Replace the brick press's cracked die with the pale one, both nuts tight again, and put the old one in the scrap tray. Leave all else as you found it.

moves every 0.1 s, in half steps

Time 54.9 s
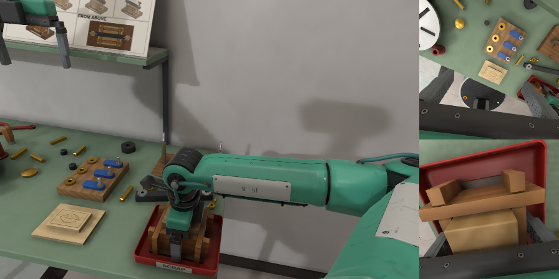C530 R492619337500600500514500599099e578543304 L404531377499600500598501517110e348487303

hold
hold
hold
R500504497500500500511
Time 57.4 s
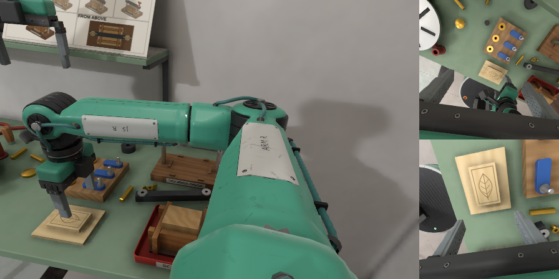C530 R428598341500600499511501599080e524539336 L404531377499600500598501517110e348487303

R426548505
R459552502
R486544499
R500528500
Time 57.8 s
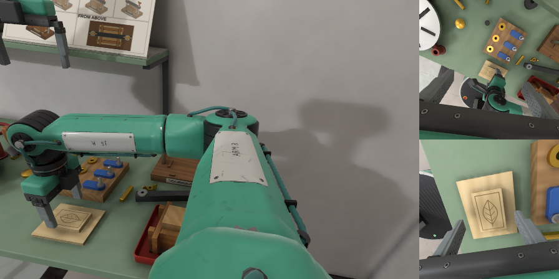C530 R420608342500600499511501599080e514545337 L404531377499600500598501517110e348487303

hold
hold
hold
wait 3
R504500498
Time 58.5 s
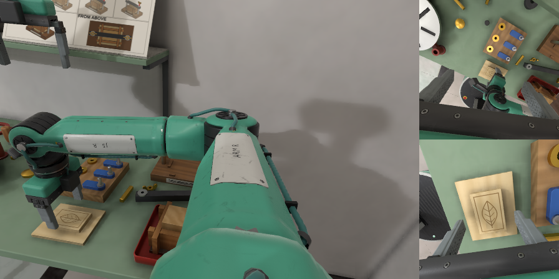C530 R420609342500600500511500599080e514545337 L404531377499600500598501517110e348487303

hold
hold
hold
R498510499
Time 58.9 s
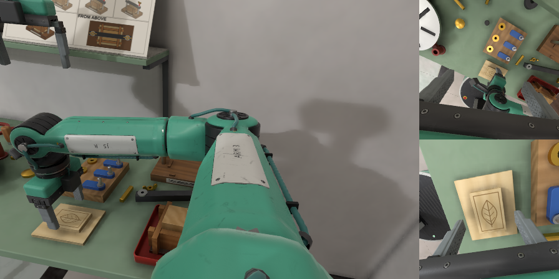C530 R420609342500600500511500599080e514545337 L404531377499600500598501517110e348487303

R498524499
R500532497
R501532498
R501524498
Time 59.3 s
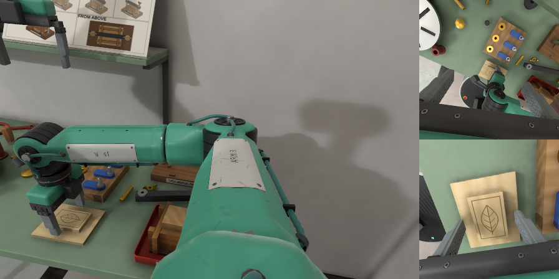C530 R420615342500600500511500599080e514549336 L404531377499600500598501517110e348487303

R501514498
hold
hold
R500498497500500500460
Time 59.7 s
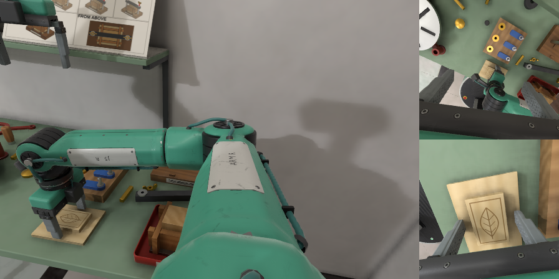C530 R420617342500600500511500599080e514550336 L404531377499600500598501517110e348487303

R500498497500500500460
R498498499500500500460
R500498500500500500460
R501496498500500500490
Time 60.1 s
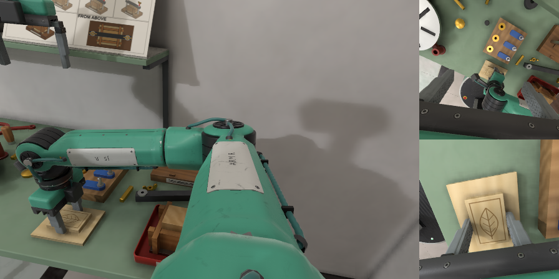C530 R420617342500600499511501599053e513550336 L404531377499600500598501517110e348487303

R501492498502500501490
R500486497502500501490
R500480497
R501478498
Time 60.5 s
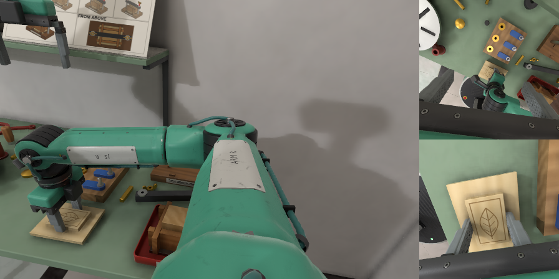C530 R420615342499600500511500599053e514549336 L404531377499600500598501517110e348487303

R501482498
hold
hold
hold
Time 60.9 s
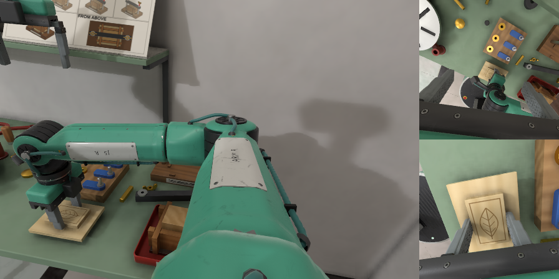C530 R420613342499600500511500599053e514548336 L404531377499600500598501517110e348487303

R512490497500512500500
R525480496500526500500
R538468496500538500500
R548464496499548502500e544484495
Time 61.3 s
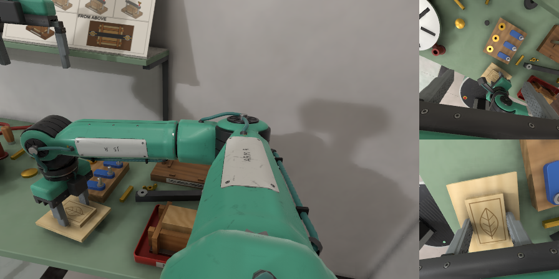C530 R426609342499600500532500595053e519546336 L404531377499600500598501517110e348487303

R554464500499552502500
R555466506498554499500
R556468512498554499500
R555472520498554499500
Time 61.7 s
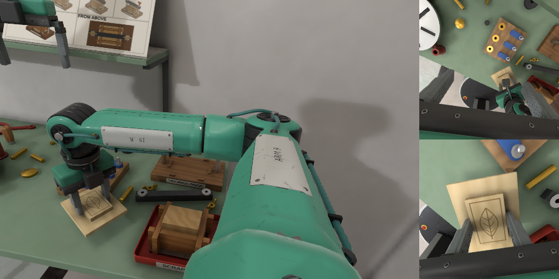C530 R438602344499600499567502574053e531543334 L404531377499600500598501517110e348487303

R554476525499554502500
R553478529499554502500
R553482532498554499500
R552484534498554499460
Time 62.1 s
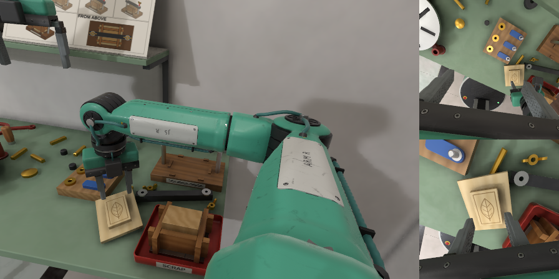C530 R450598351498600498591503541043e541542330 L404531377499600500598501517110e348487303

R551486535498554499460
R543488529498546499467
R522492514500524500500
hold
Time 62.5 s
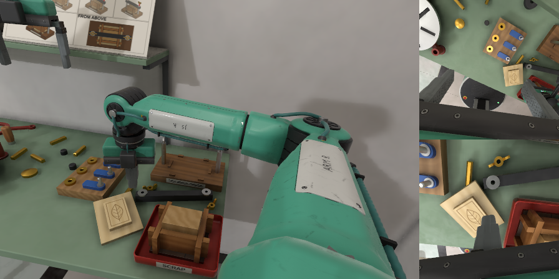C530 R457596356497600497599503517000e547541328 L404531377499600500598501517110e348487303

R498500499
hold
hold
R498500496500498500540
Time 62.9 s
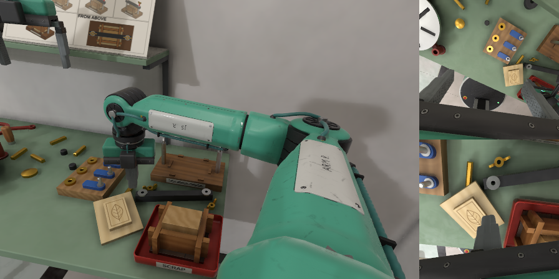C530 R457597357497600498598503517000e547541328 L404531377499600500598501517110e348487303

R491508488504488501540
R480520480509478502540
R470532470513466502540
R463538465515458504534
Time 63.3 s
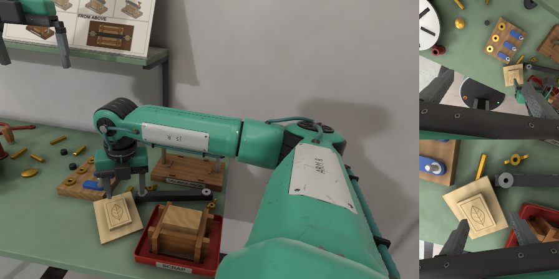C530 R452602352496600504593502536077e546543328 L404531377499600500598501517110e348487303

R468536469513462502500
R476526475512470501500
R486514485507484500500
hold
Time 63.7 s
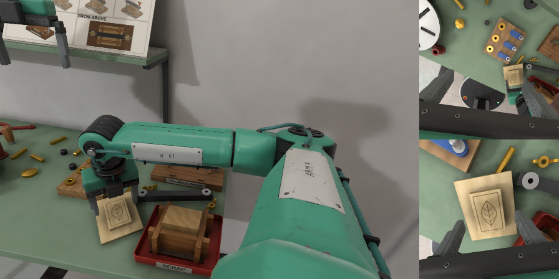C530 R448607348494599510585500552080e544546328 L404531377499600500598501517110e348487303

hold
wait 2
R499510502
R498524503
R499532502
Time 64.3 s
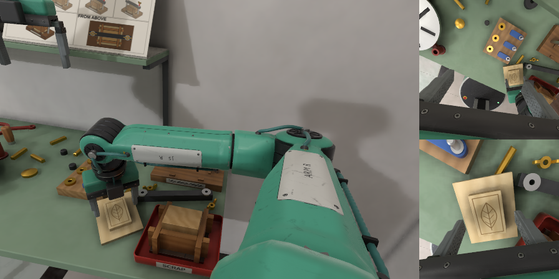C530 R448610349493599510585500552080e544548328 L404531377499600500598501517110e348487303

R498530499
R500522497
R498512499
hold
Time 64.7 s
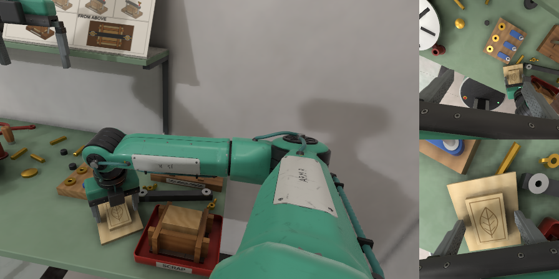C530 R447615349493599510585500552080e543550328 L404531377499600500598501517110e348487303

hold
R500498497500498500460
R501498498500498500460
R501498498500500500460
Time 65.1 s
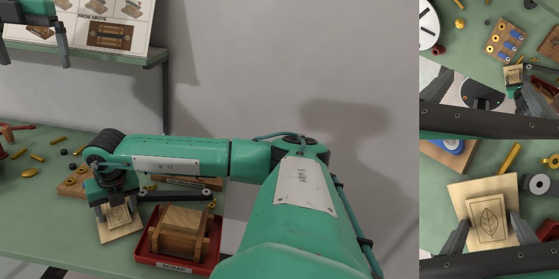C530 R447615349493599510585500553057e543550328 L404531377499600500598501517110e348487303

R500498497500500500460
R498496499500500500490
R498492499502500501490
R498484499502500501490
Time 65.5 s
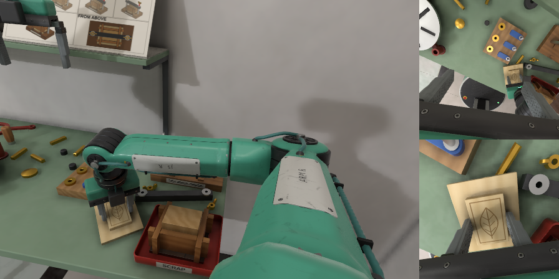C530 R447615349493599510585501553053e544550328 L404531377499600499598501517110e348487303

R500474497
R500468497
R498474499
hold
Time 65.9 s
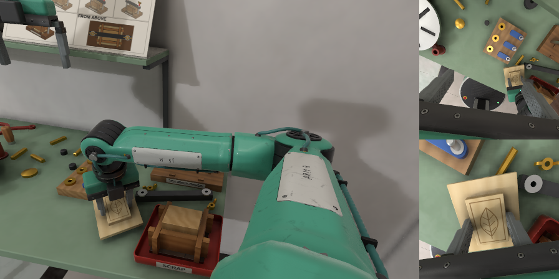C530 R447610349493599510585501553053e544548328 L404531377499600500598501517110e348487303

hold
hold
hold
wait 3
R501488506497512500500
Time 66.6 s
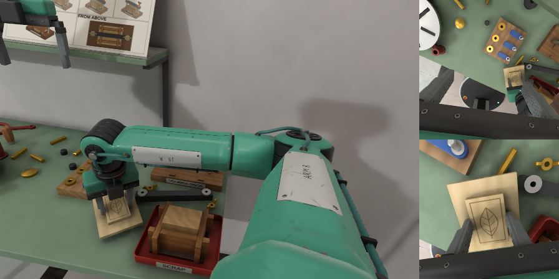C530 R447609349493599510586501552053e544548328 L404531377499600500598501517110e348487303

R506476515496524502500
R515466526496536502500
R528462533495546504500e515484496
R534462538495550504500e519484494
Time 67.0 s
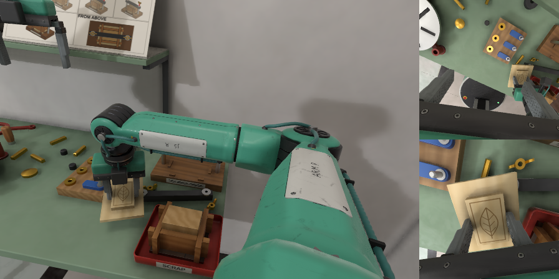C530 R452603356493599508597505525053e546546328 L404531377499600500598501517110e348487303

R541468538495552504500e520486493
R543474537495552504500
R546476539493552502500
R546478539493552502500
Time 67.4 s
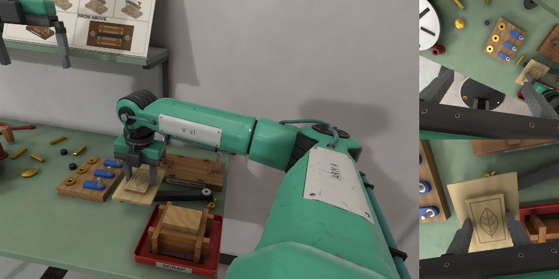C530 R461598364494600505599507486053e551543326 L404531377499600500598501517110e348487303

R547480537494552501500
R548484536494552501500
R550486537494550501500
R550488537494552501500
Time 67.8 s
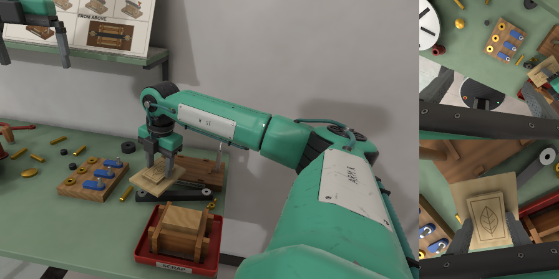C530 R472595373494600502586506449053e555542323 L404531377499600500598501517110e348487303

R548490536494552501500
R550490537494552501500
R550492537496550499500
R547494537494550498500
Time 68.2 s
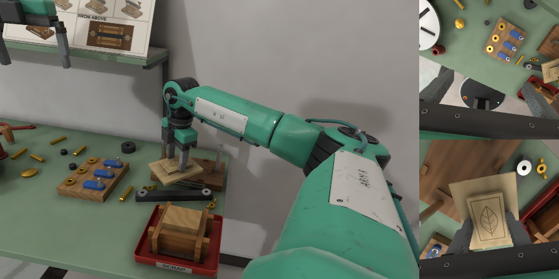C530 R482594382494600500560503420053e558542321 L404531377499600500598501517110e348487303

R545496541494552498500
R541498545496552499500e488494509
R534502548496552499500e480498513
R520510550495552496500e469500519
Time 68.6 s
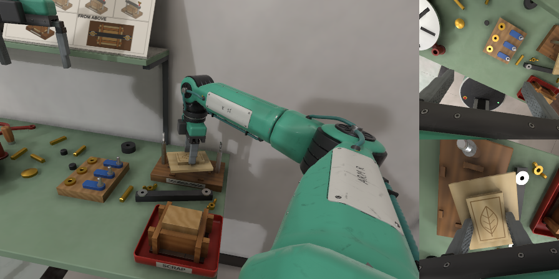C530 R491595392494600497525498403053e557541322 L404531377499600500598501517110e348487303

R506522549495550496500
R495528544495548496500
R492536531497542498500
R492536517498528499500
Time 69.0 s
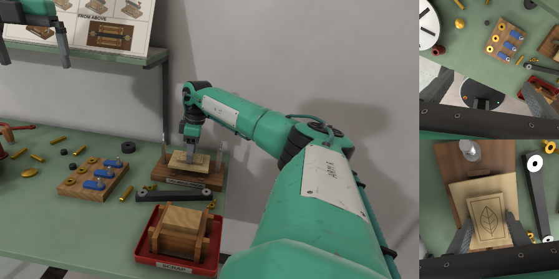C530 R490602401495600494492494401053e549543327 L404531378499600499598501517110e348487303

R496530505500516500500
R498516499
hold
hold
hold
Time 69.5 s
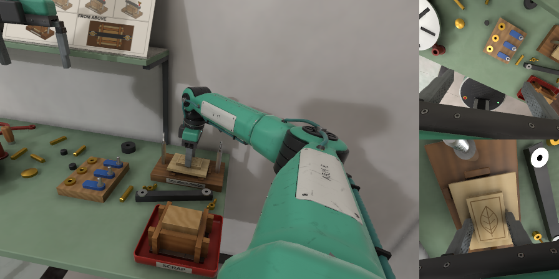C530 R490606402495600495487494401053e547545327 L404531377499600500598501517110e348487303

hold
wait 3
R498502499497502498500
R500510500
R500510500
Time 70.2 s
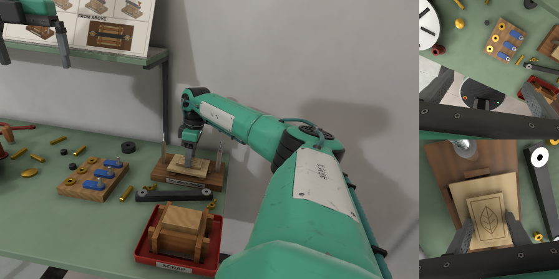C530 R490607402495600493486492401053e546545328 L404531377499600500598501517110e348487303

R503504500
R506504502
R509504504500500497500
R508506503504500495500
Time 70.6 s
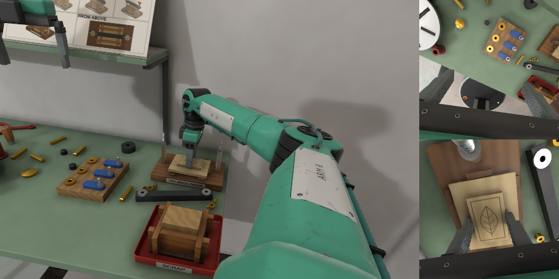C530 R490608402496600493486492401053e545546328 L404531377499600500598501517110e348487303

R504506501508500493500
R502510497509500492500
R502512497509500492500
R501508496505500494500
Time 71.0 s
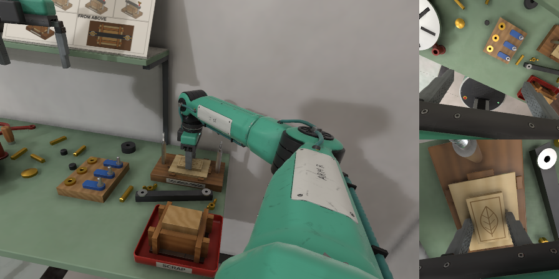C530 R490609402501600499487499401053e546546327 L404530377499600500598501517110e348487303

R499506494
hold
hold
hold
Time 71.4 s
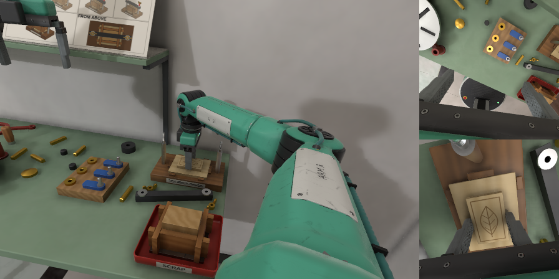C530 R490609402502600499487499401053e546545328 L404531377499600500598501517110e348487303

R499508494500500500519
hold
hold
hold
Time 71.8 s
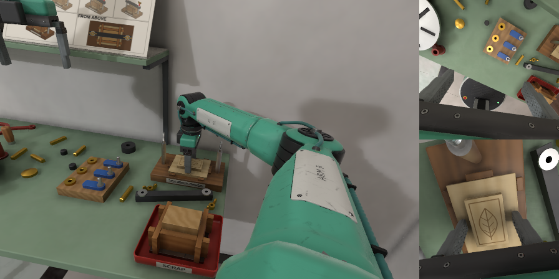C530 R491610402502600499487499401072e546546327 L404531378499600499598501517110e348487303

R500492497500500500528
R500474497500496500500
R498456496500488500500
R498446483500464500500
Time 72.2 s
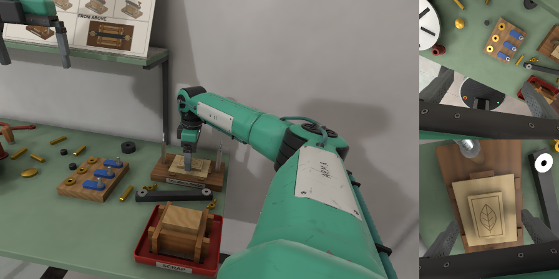C530 R490604402502600499494499400100e547544327 L404531377499600500598501517110e348487303

R498450469498440499500
R499456457497428500500
R498464446497424500500
R498470442499424502500
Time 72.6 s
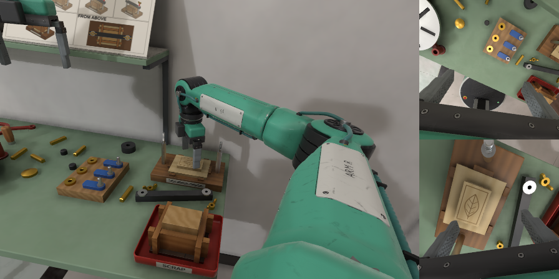C530 R491596392502600500546499411100e554540324 L404531377499600499598501517110e348487303

R498476442499424502500
R500478440496424502500
R498480439497426500500
R496482438499426502500
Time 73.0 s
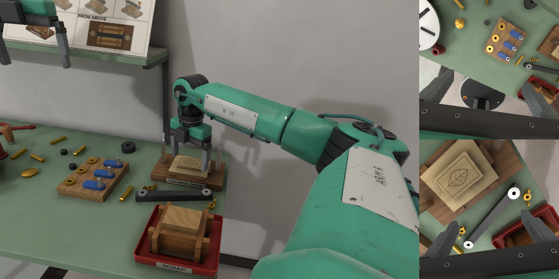C530 R491591380501600500587499450100e562538320 L404531377499600499598501517110e348487303

R498484436497424500500
R499486437497426500500e527488480
R499486437497426500500
R499486437497424500500
